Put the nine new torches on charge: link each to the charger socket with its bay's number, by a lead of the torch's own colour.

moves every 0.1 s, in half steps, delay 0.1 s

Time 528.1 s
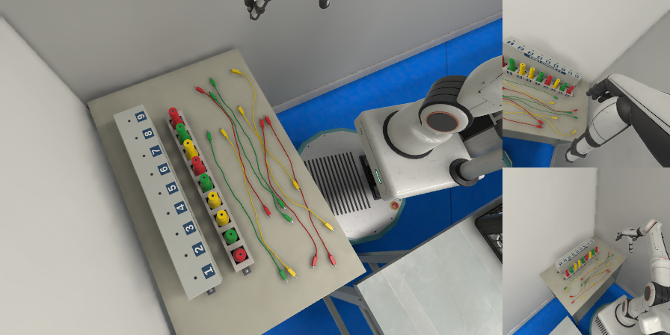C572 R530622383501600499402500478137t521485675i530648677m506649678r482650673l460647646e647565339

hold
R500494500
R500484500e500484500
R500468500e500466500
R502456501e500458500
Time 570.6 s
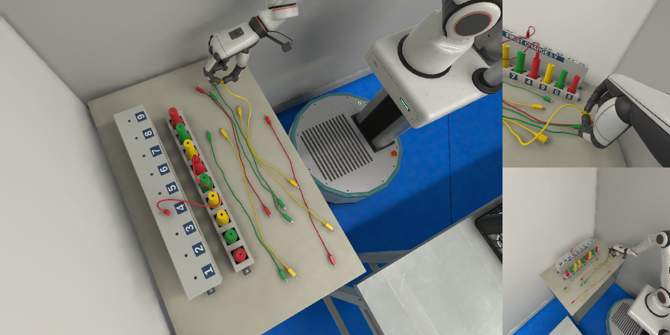C572 R490703387475592469410466473000t524553654i526580656m509565589r486561579l469559572e582566410

R465458416460526499500
R467460419460526499500
R469462417460528501500
R470466420461528502500
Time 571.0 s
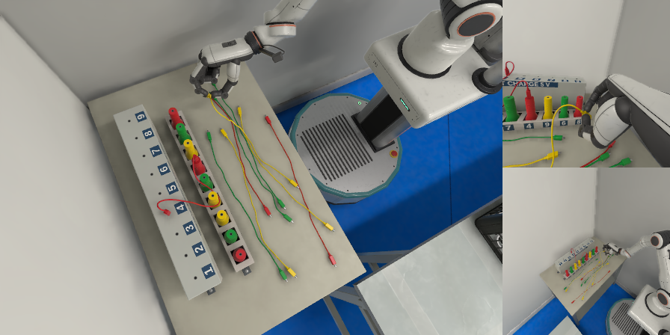C572 R480693365468578446406466507000t524553654i527580657m509565589r486561579l469559572e581566400

R470470422462526500500
R472472423460526499500
R476478428460528499500
R480484434462528500500
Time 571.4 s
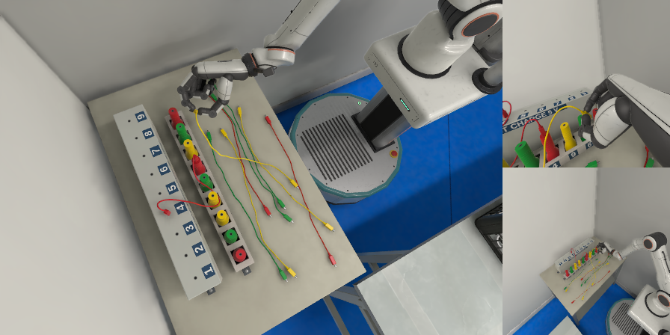C572 R472685347456560433410473535000t524553654i527580657m509565589r486561579l469559572e580568389

R483494439465530498500
R487508447465532498500
R492518457466532499500
R499524472473528499500
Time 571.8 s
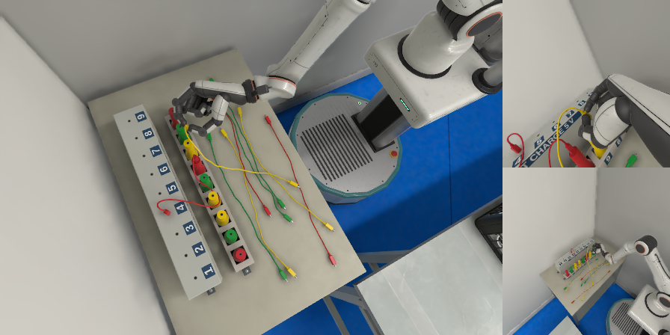C572 R467683333441541430421488560000t524553654i527580657m509565589r486561579l469559572e578573375

R503522486481524500500t506522488i504478486
R504516495487516500500t505521489i503479487
R504510499494510500500t505517492i503483490m500500498l500501499
R502504501498504499500t504513494i502487493m500500497r499501498
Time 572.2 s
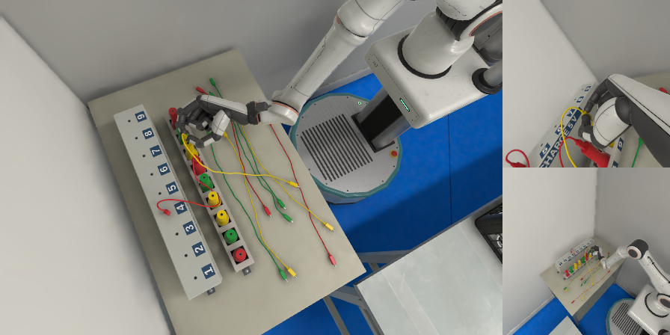C572 R467687329430531436432500574000t524553655i526580657m509565589r486561579l469559572e577579367

Rt503510495i500490494m500500498
Rm500500501r500501500
Rr500500501l501499501
hold
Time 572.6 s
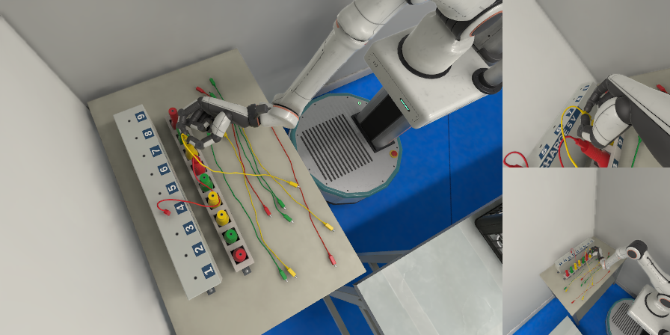C572 R467688329429531437434500575000t526552655i527580656m509565587r485562578l468560571e577580366

hold
hold
hold
R501496503
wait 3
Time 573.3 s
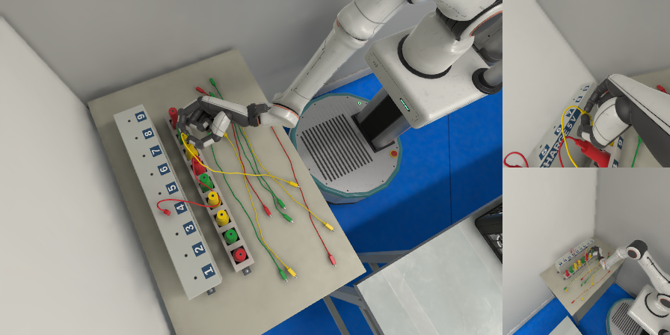C572 R467688329429531437434500575000t526552655i527580656m509565588r486562579l468559572e577580366

R501506503501500503500
R501514503502500505500
R501514503t502512495i502489494
R502510501t501511495i501490494
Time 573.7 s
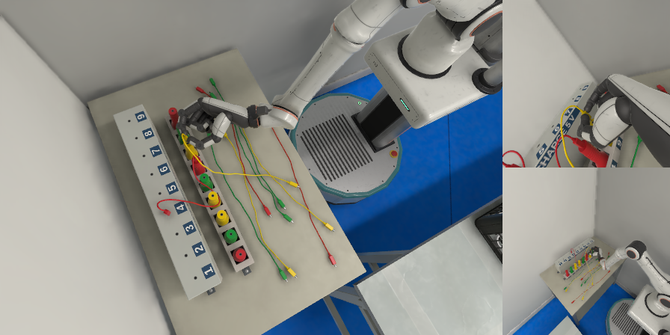C572 R467690330428530437434498575000t526552655i527580656m509565588r486562579l468559572e576582365

R504508501
R504506501
R501504503i502490495
R501506503501500503500t502512494i502489494
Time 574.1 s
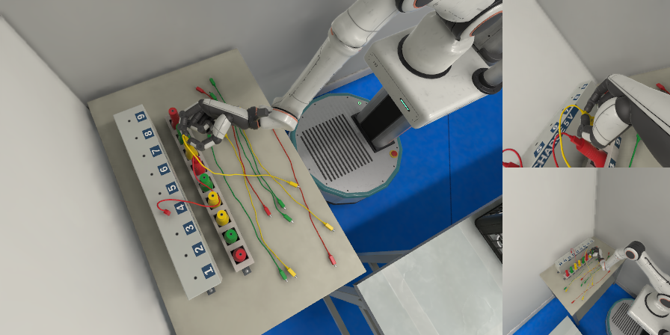C572 R467691330428530437434498575000t526552655i526580656m509565588r486562579l468559572e575584365

R503508503503500503500t502514493i503487493m500499501
R504508501t502517492i503485492
R502506501502500501500t501519491i503483490
Rt501521489i503480488
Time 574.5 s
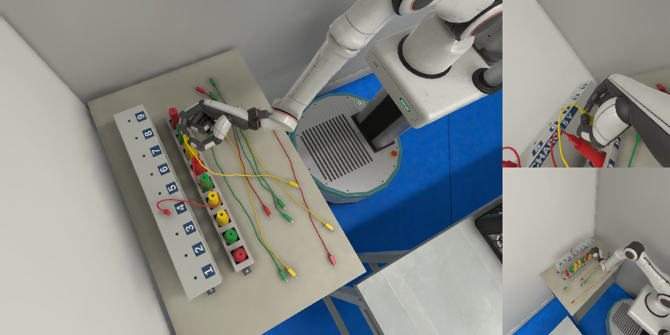C572 R467692330428530438434496575000t527553655i527580656m509564589r486562579l468559572e575585364

Rt502523488i503478487
Ri501478486
hold
hold
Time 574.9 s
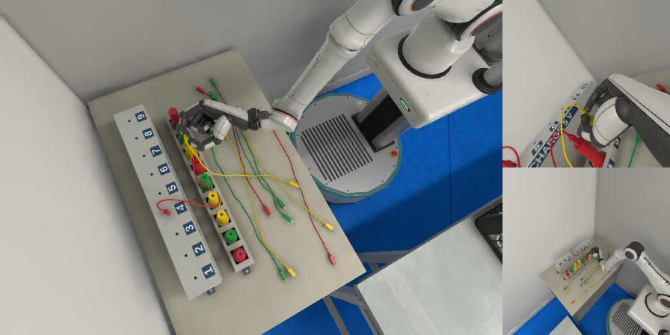C572 R467692330428530438434495575000t526553655i527580656m509564589r486562579l468559572e575585364

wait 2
R502506501
R502508501502500501500
hold
R502510501501500503500
R502512501501500503500
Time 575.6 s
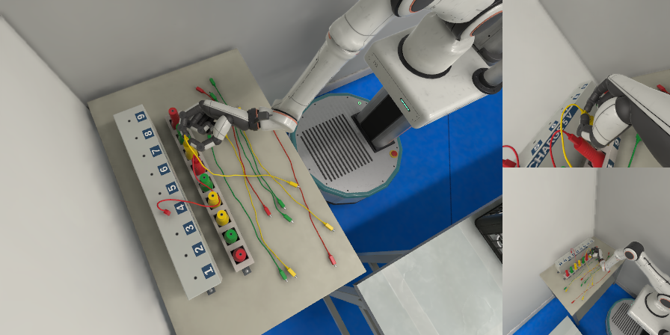C572 R467693330428530438434494575000t527553655i527580656m509564589r486562579l468559572e575586364

R504514501504500501500
hold
R501516503502500501500
hold
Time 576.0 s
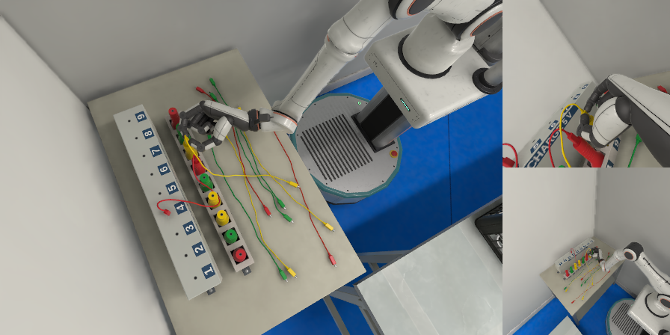C572 R467693330427530438434491574000t527553655i527580656m509564589r486562579l468559572e574587364

R502510501
hold
hold
R502502501t501517491i503483490
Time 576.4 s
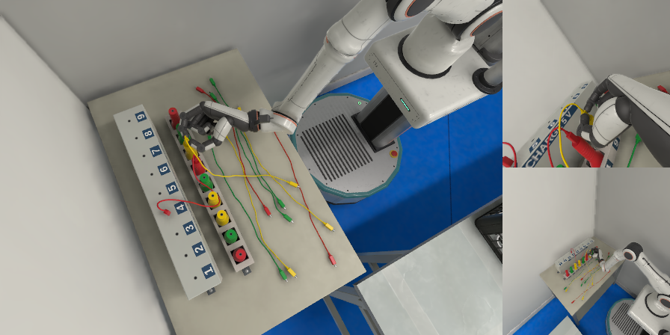C572 R467694330427530439434491574000t527553655i527580656m509564589r486562579l468559572e574588364

R502496501t500506497i501494497
R503494503t500499500i500501500
R505492504
R510490508t501498500i500502500
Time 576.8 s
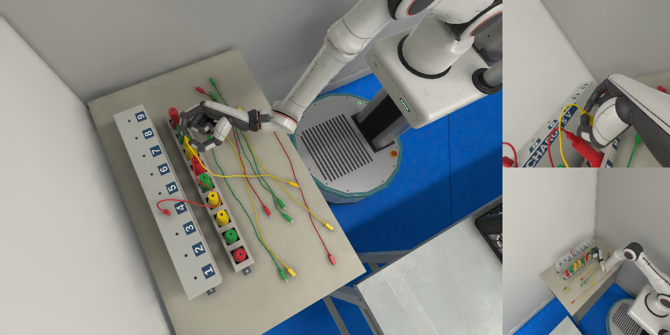C572 R467693330427531439434491574000t527552655i527581657m509564589r486562579l468559572e574587364

R515486512t501498500i500502500
R521480518t500494500i499506500m500499502r500499502l500499502
R524478521t499495500m500499508
R519482519502496501500t498497500m500497510r500497508l501497507
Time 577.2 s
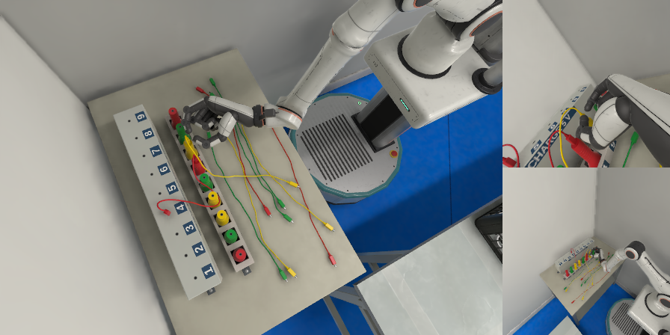C572 R471690333427530439434491574006t527547655i526586657m509563590r486561580l468559573e575584365

R510488514504490501500i499501500m500499510r500498505l501498504
R514488513508480501500t498500500m500500508r500498509l502498508
R525488513515472501500r500499507
R536490506519464500500r500499506l501499506
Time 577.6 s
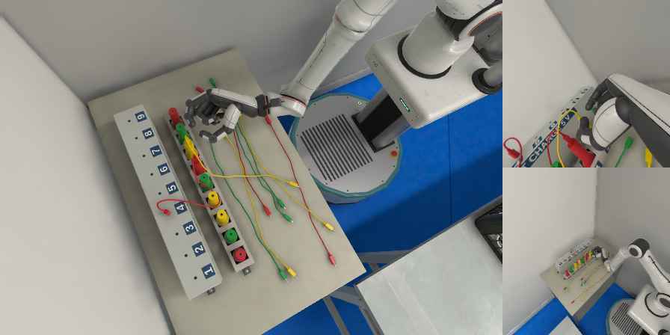C572 R474688335434533433426487567008t525546655i525588657m509561603r486558589l469556581e576579370

R547496497521456501500m500500502
R554504489521454501500r500500501
R558508484522454499500r500500501
R560512478520454498500
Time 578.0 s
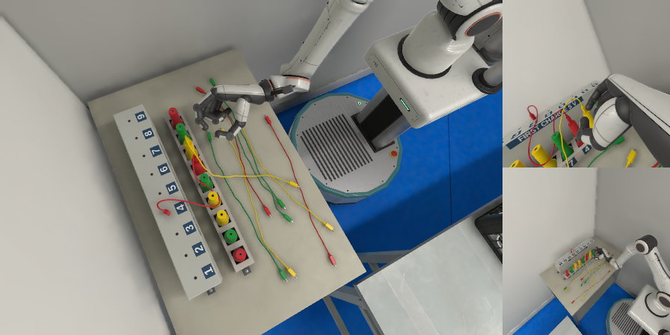C572 R486688333456545422410479538008t524546655i525588657m509561605r486557593l470555585e577574380

R564514473521452501500
R567516472521452501500
R569516473521452501500
R567518472521452501500
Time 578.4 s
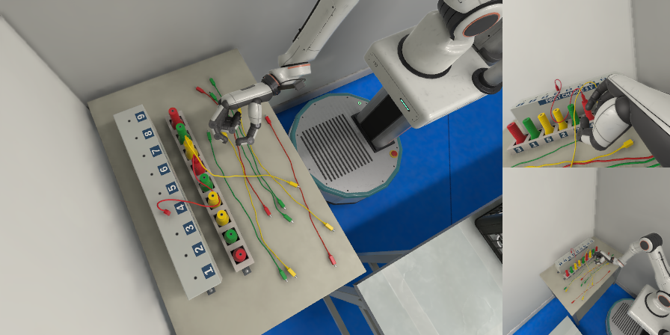C572 R501692327483557419403475502008t524546655i525588657m509561605r486557594l470555585e578571387

R567520470521452501500
R567518470521454501500
R567518470521452501500
R567520470523452501500
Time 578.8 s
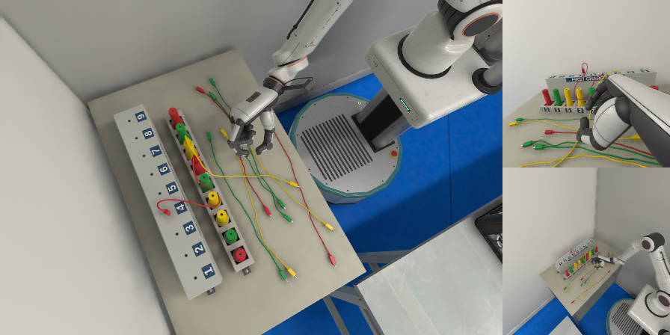C572 R515697322506567426408476470008t524546655i525588657m509561605r486557594l470555585e579570388

R565522472523454501500
R562522473523454501500
R560524472523454501500
R553526474522454503500
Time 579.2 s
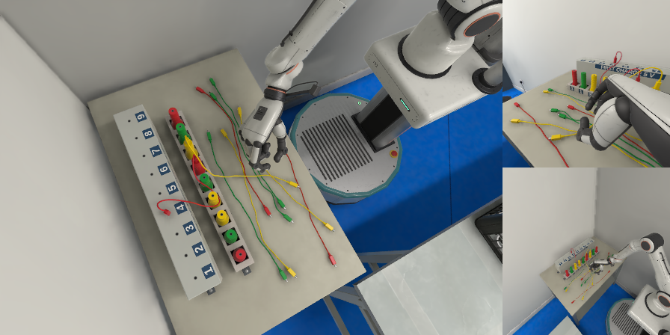C572 R532703316531580448427484433008t524546655i525588657m509561605r486557594l470555585e580569385

R546528476521456505500
R534530482520460505500
R519528488518466504500
R508522494513476505500
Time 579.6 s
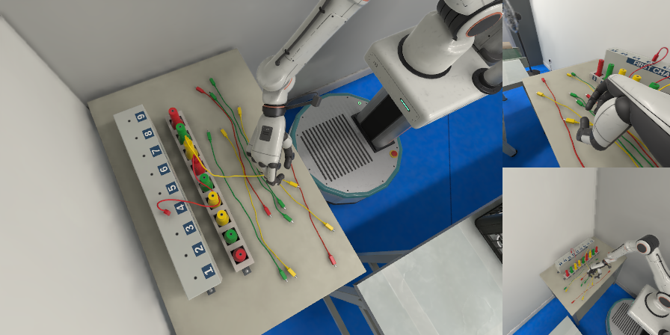C572 R541711313541587472452494412008t524546655i525588657m509561605r486557594l470555585e580571379

R501514498507486504500
hold
hold
R501498503500500500500
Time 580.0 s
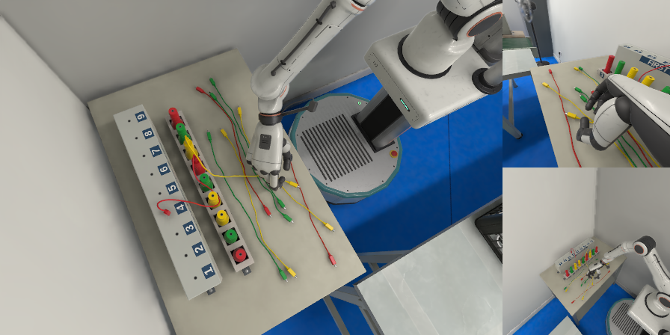C572 R542714313541589480461498408008t524546655i525588657m509561605r486557594l470555585e578573376

hold
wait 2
R516502491
R532508479
R540520476
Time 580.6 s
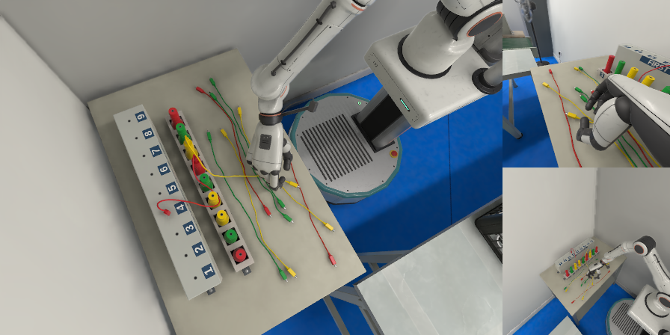C572 R543714312542589480461498408008t524546655i525588657m509561605r486557594l470555585e579573375

R535528478502502501500
R521534488
R508532496
R501528503
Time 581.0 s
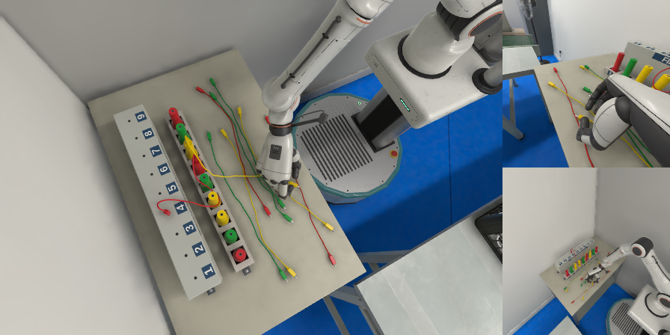C572 R550720307541589481460499408008t524546655i525588657m509561605r486557594l470555585e579575371

R499518502
hold
R502500501
hold
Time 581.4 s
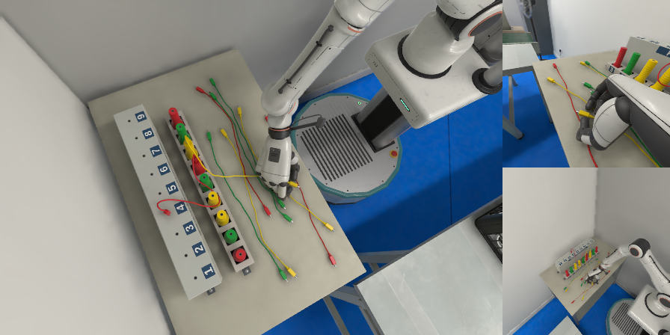C572 R550724307542589481460499408008t525546655i525588657m509561605r486557594l470555585e577578370

hold
Rt500503500i501497500
Rt500505500i501495500
Ri501495500
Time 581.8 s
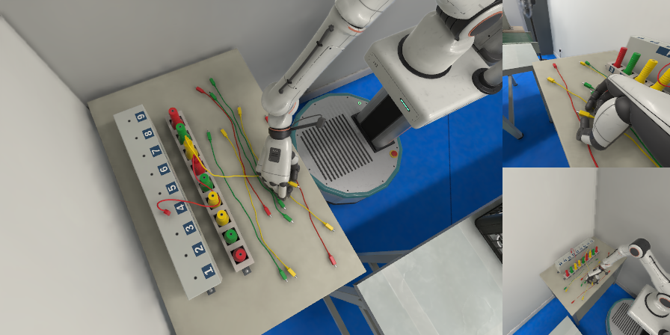C572 R550724307541589481460499408007t525546655i525588657m509561605r486557594l470555585e577578370

Rt500504500i500495500
R499500502i500495500
Rt499503500i500495500
Rt500503498i501495498m500501499r500500499l500500499
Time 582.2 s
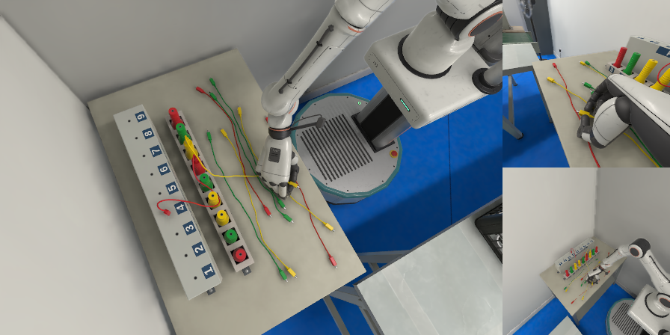C572 R550725308541589481460499408000t525551655i526581657m509561605r486557594l470555585e577578370

R502500501t501513493i503486492m500500496r500500496l501501497
Rt502521489i504479487m500499495l501501496
Rt502518491i503482490m500500495r500500496l501501496
Rt502513494i502486493m500500495r500500496l501501496
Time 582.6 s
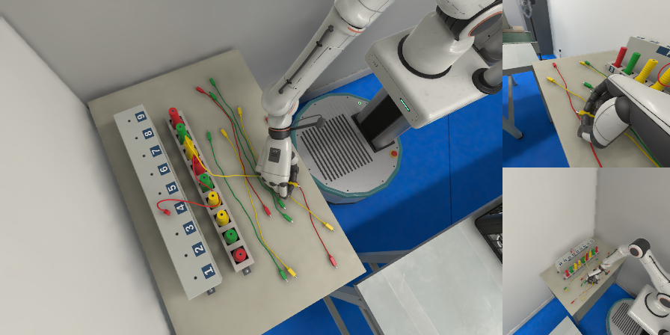C572 R550725307541589481460499408000t525552654i527579657m509561601r486557590l470556581e577578370

Rt501510495i500489494m500500496r500500496
Rt501510496m500500496r500501496l501501497
R502500501m500500496r500501496l500501497
Rm500500496r500501496l500501497
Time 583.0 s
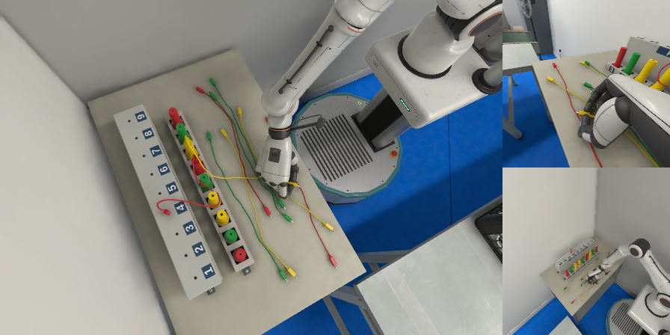C572 R550725307541589481460499408000t524552654i526579657m509561596r486558586l470557578e577578370

R501502503t502513494i503487493m500500496r500501496l500501497
R501500503t502516493i503485491m500501497l500501497
R504494501498500506500t502518492i503483490m500502498r499502498
R504484501498500512500t503520490i503480488m500502498r499502498l500501499
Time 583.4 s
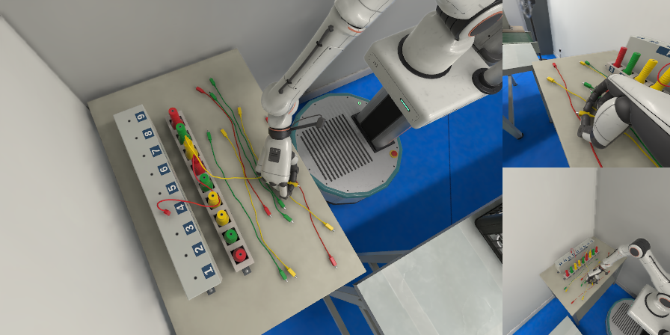C572 R550725307541589481460499408000t524552654i527579657m509562591r486559581l469559573e577578370

R490470511497500520500t502516492i503484490m500502498r499502498l500501499
R473460524497500527500t502512494i502488493m500501498r500502498l500501499
R449456544497502533500t502511495i502489494
R430456556498504537500t502512495i502488493
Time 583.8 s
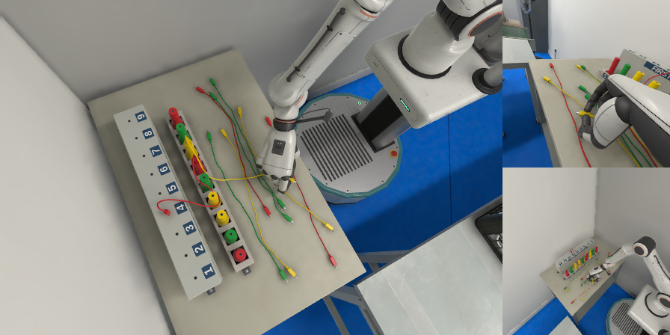C572 R545718311525595479461490409000t524552654i526579657m509564588r486561579l469560572e581572373

R420458561498506537500
R417462562501506534500t502513494i503486492m500500501
R418464561503506533500t502516493i503484491r499500500
R416462560503506533500t503518491i504482489
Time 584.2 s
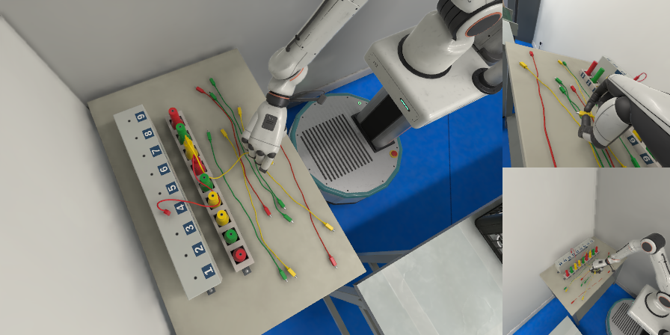C572 R528711322501597477461479410000t524552654i526579657m509564588r486562579l469560572e584565382

R418464559505508534500t503520490i504480488
R415462557507508534500i504481488
R416460554508508532500i504480488
R415460551508508532500t504522488i504478486
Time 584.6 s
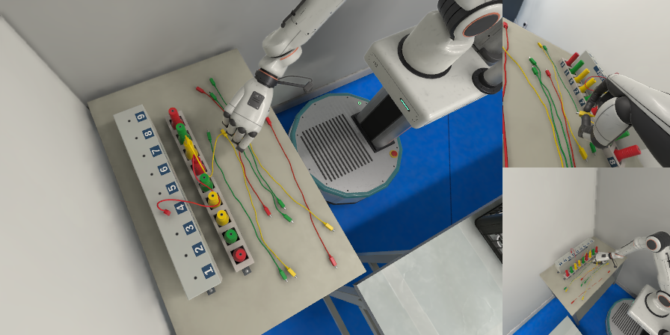C572 R507703335475595481462473411000t524553654i527579657m509564589r485561579l468560572e586562388

R414458547510510533500t504523488i504477485
R412456542512510534500
R411454531512510532500
R406452522514510532500
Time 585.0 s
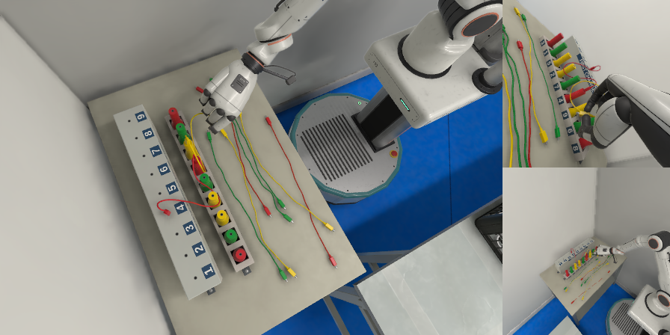C572 R484692347450586491464470412000t523553654i526579658m509564589r485561579l468560572e586562391

R406452510517510531500
R404452501517510529500
R404452490518510527500
R401454485521508526500
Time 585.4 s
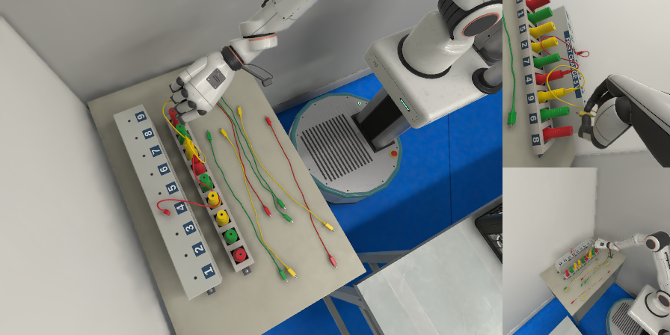C572 R464683350434575503464472411000t523553654i526579658m509564589r485561579l468560572e584564389

R400458478523506527500
R398466476525506526500
R403484473526506522500
R414502475528504518500
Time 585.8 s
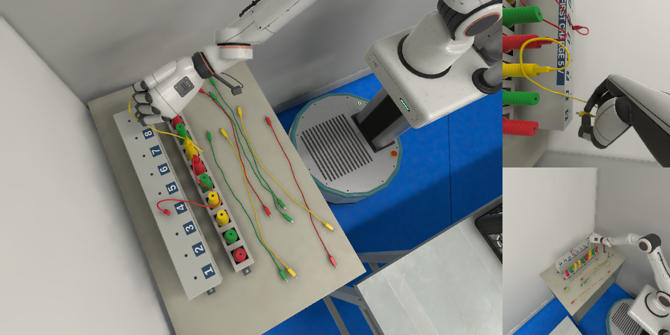C572 R438674346422559520463483409000t523553654i526579658m509564589r485561579l468560572e578571384

R438516479527500514500
R465524484522500510500
R490522492514498507500
R501518496511498504500
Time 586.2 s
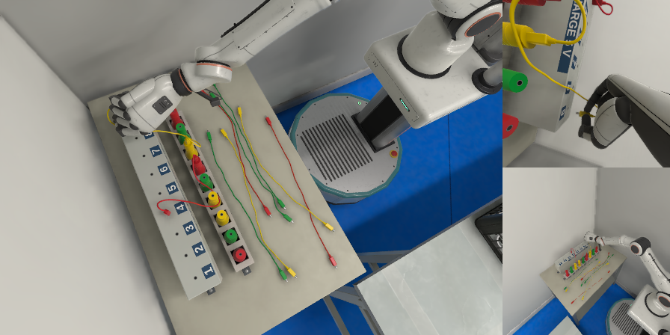C572 R426677343418548531463497407000t523553654i526579658m509564589r485561579l468560572e571583378

Rt504522488i505478486
Rt504518491i504482489m500500499r500501499
Rt503513494i503486492m500501497r500501498l500500499
Rt503511495i503488493m500500498r500501499
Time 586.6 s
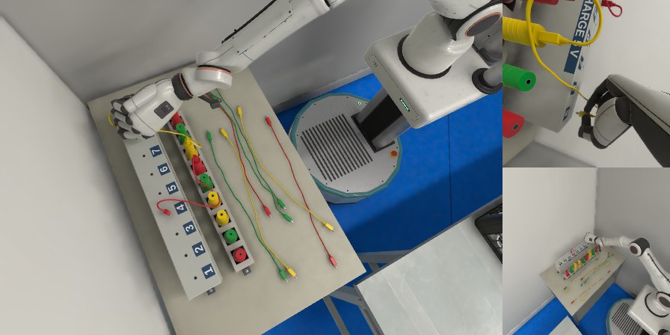C572 R426679343417546532464500407000t523553654i526579658m509564588r485562579l468560572e570585377

Rm500500501l501500500
Rr500500501
hold
R502500501495500502500
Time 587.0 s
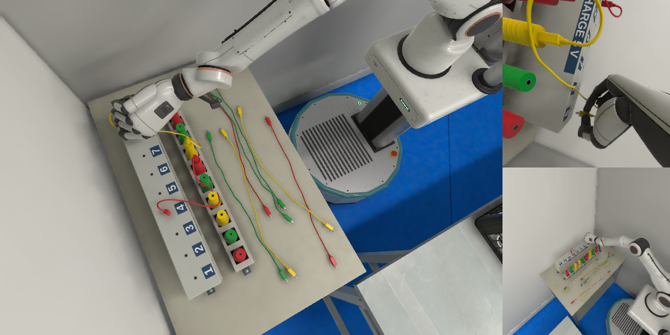C572 R426679343417546532464500407000t524553654i527579657m509565588r486562578l468560571e570585377

R502504501488500504500
R504508501484500505500t502512495i501487493l501499501
R504508501483500507500
R502508501487500506500
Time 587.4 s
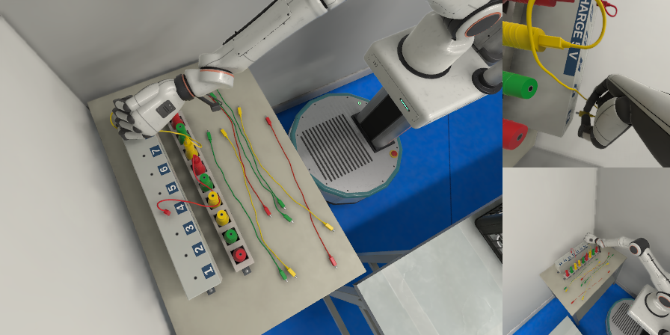C572 R426680343416546529464492407000t524553654i527579657m509565589r486562579l469560571e570586378

R502510501t503515493i503485491
R502508501497500501500t503514493
R504506501t502511495i502488493
R503504503
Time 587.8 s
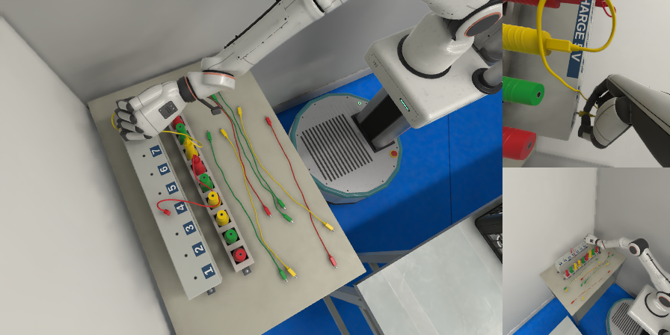C572 R426682342415546526464485408000t524553654i527579657m509565589r486562579l469559572e568588378

R499506502
R497508501t503514494i503486492
R501510503497500501500t503516493i503484491
Rt504518491i504481489
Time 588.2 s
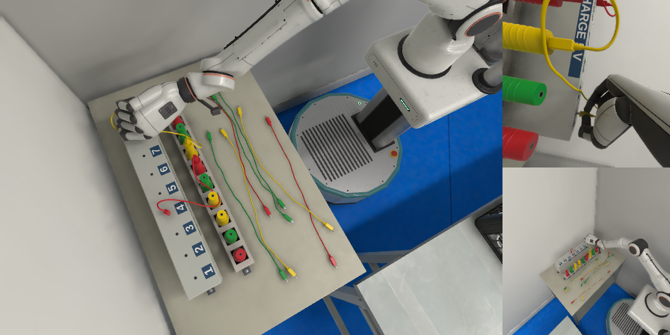C572 R426683343415546525464484408000t523553654i527579657m509565589r486562579l469559572e568588378

Rt504520490i504479488
Rt505523488i505477486
Ri505476485
hold
R502506501
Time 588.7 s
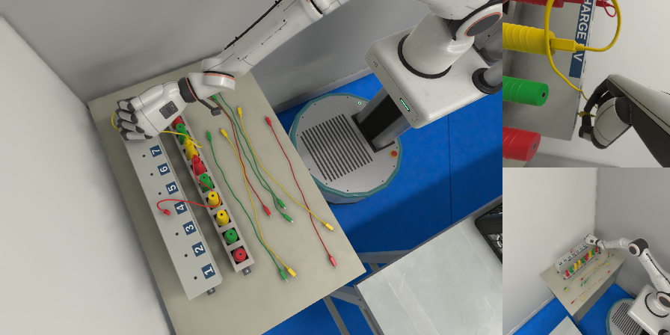C572 R426683343415546525464483408000t522553654i526579658m509565589r486562579l469559572e568589379

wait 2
R501506503
R501508503
R501510503498500499500
R503512503497500501500
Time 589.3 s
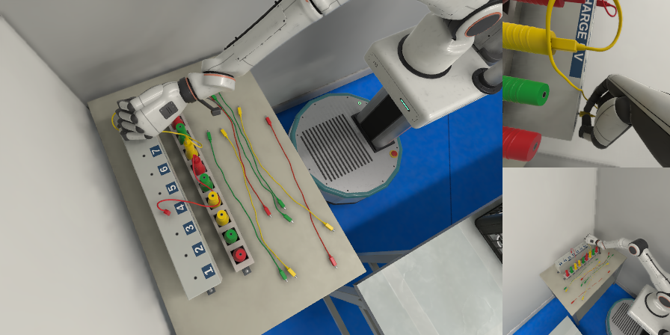C572 R426684343414545525464483408000t522553654i526579658m509565589r486562579l469559572e568589379

R503514503
R501514503498502499500
R501516504
R502518505498500499500
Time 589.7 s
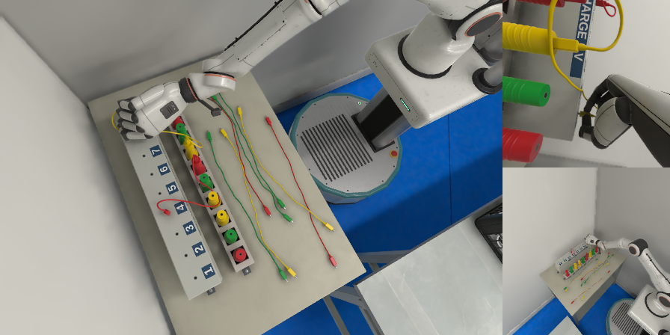C572 R426684343414545524464482408000t522553654i526579658m509565589r486562579l469559572e567589379

R502520505
R502522505
R501520504500500500500
hold
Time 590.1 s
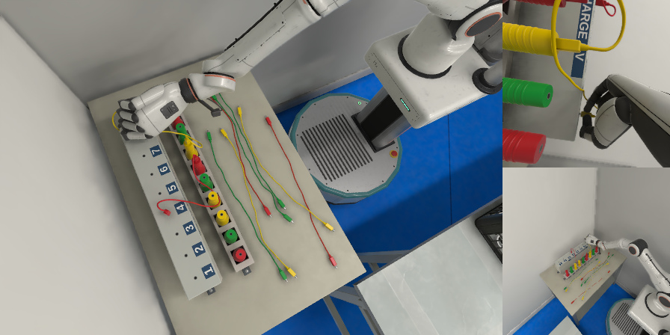C572 R426685343414545524464480409000t521553654i526579658m509565589r486562579l469559572e567590379

hold
hold
R503510503
Rt507523488
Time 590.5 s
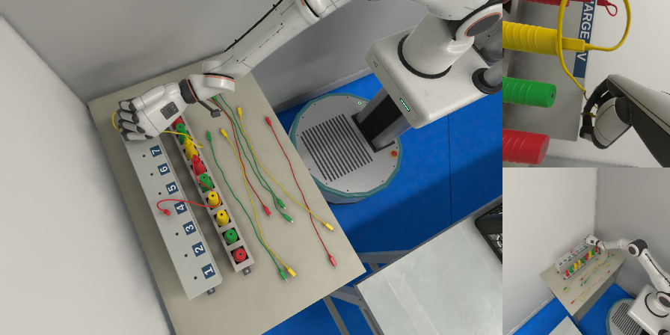C572 R425686343414545524464480409000t520553654i526579658m509565589r486562579l469559572e567591379

R503504503t507519490i504480487m500499502r500499502l501499502
R502496501500500500500t505508496i501491494m500498509r500497505l501499504
R502494501t504498500i500503498m499500511r500495509l501499507
Rt503495501i499506499m500499507r500498507l501497510
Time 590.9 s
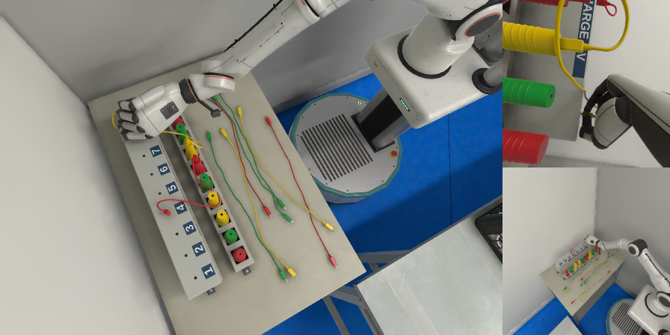C572 R426685343414545524464480409000t521553654i526579658m509563592r486560582l469558574e567590379

R500488500t503495501i499506500m500500503r500499504l501498507
R497476501t502496501i500504500m500500503r500500503l501498504
R495470502t501499500i500501500r500500503l500500502
R497474503t499500500m500500503r500500503
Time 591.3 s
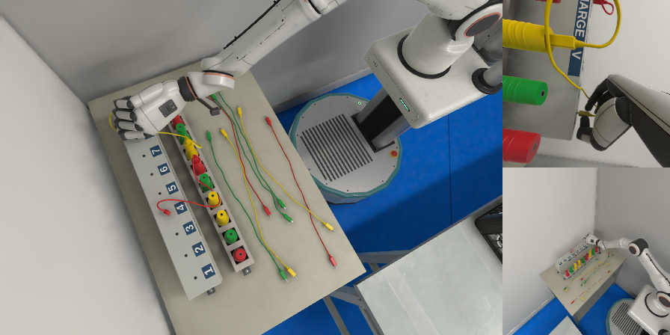C572 R425683343414545524464480409005t525548655i525586657m509563600r486557589l470556583e567589379

R497482501t499501500i500499500m500500503r500500503
R500490500
Rm500500502
Rm500499502r500500501
